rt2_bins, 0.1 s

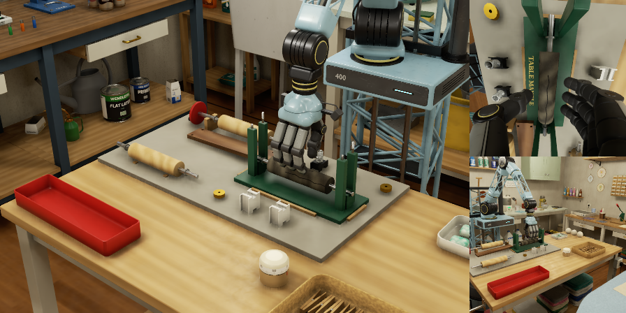R 624 98 119, 0 0 -100, 100 -5 0, 56, tips 0 -41 176, 30 39 178, 0 38 178, -30 38 178. Base. Camera 1923 916 936, -69 -55 -47, -61 79 -2

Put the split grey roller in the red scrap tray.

0 128 126 120 128 130 128 161 128 128 128 128 128 128 128 128 128 128 128 128 128 128 128
